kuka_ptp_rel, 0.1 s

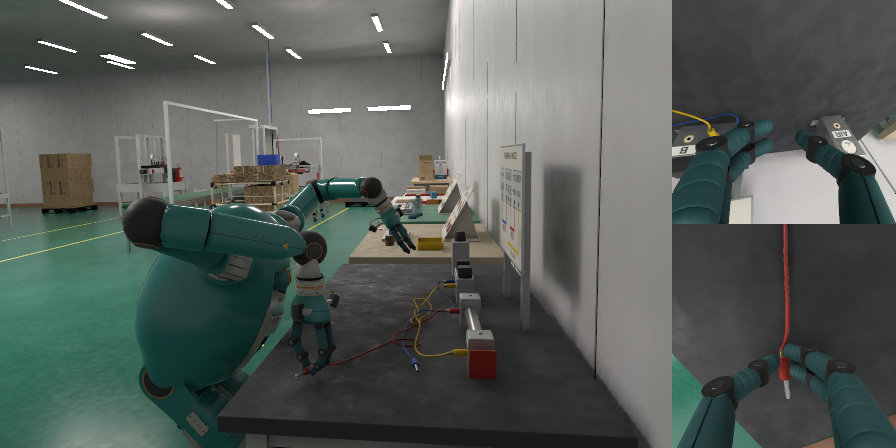R joints 102 128 -78 134 105 -76 58, 322 -417 31, -1 0 -100, 89 -46 -1, 6, tips 0 -13 145, 12 7 146, -12 12 146. L joints 99 112 -53 129 83 -78 -42, 491 383 143, 51 17 -84, -3 98 18, 24, tips 0 21 146, 12 -20 147, -12 -20 146. Torso joints 345. Base. Camera 558 -1470 438, -17 98 -12, 99 16 -3

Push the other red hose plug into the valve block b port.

R: PTP_REL {A1 2.57, A2 -0.26, A3 0.90, A4 -0.47, A5 1.51, A6 -3.03, A7 0.51}
R: GRIP(0.0)
